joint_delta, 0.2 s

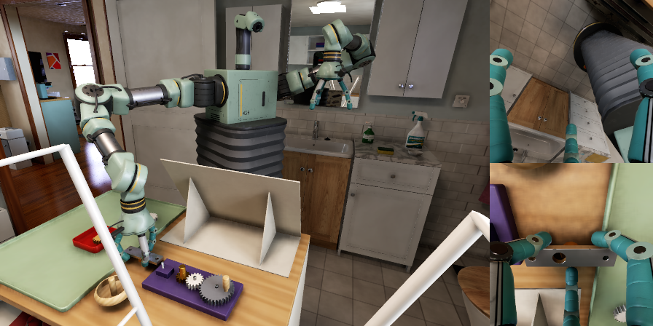R joints 83 91 -118 100 -115 65 -6, 294 -571 27, 0 0 -100, -100 1 0, 57, tips 0 -36 146, 32 18 147, -31 19 146. L joints 119 36 -85 120 -99 119 -44, 359 134 405, 0 0 -100, 0 -100 0, 142, tips 0 82 147, 71 -41 147, -71 -41 147. Torso joints 475. Base. Camera 942 -725 526, -73 59 -34, 62 78 2

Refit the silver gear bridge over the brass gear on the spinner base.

R498500499501500495503493t500504501i495497500m503498501 B500500500
